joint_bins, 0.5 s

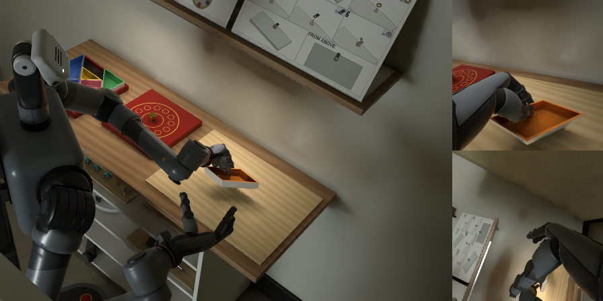R joints -30 18 54 140 -77 62 -113, 355 -317 406, 53 84 13, 82 -48 -31, 96, tips 17 -13 122, 29 106 123, 6 107 125, -18 107 121. L joints 46 26 -66 96 4 -95 144, 623 26 93, 48 -26 -84, -47 -88 0, 0, tips 16 -39 123, 24 -53 124, 6 -53 124, -13 -40 60. Torso joints 660. Base. Camera -78 -1035 1399, 39 61 -69, 89 -44 12

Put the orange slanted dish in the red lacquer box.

128 128 128 128 128 128 128 255 128 128 128 128 128 128 128 128 128 128 128 128 129 170 126 147 150 216 66 0 128 127 128 128 128 128 128 128 128 128 127 127 128 128 128 128
